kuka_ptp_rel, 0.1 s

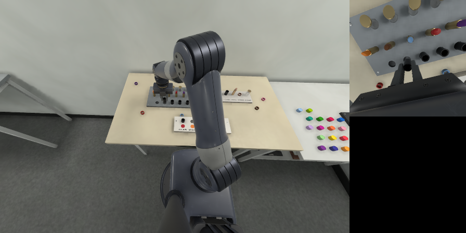R joints -29 43 80 0 56 29, 489 242 60, 0 0 -100, 0 -100 0, 21. Torso joints 505. Base. Camera 8 157 664, 50 2 -87, 4 -100 0

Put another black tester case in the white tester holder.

PTP_REL {A1 0.67, A2 -2.50, A3 2.55, A4 0.00, A5 -0.05, A6 -0.68}
GRIP(0.0)
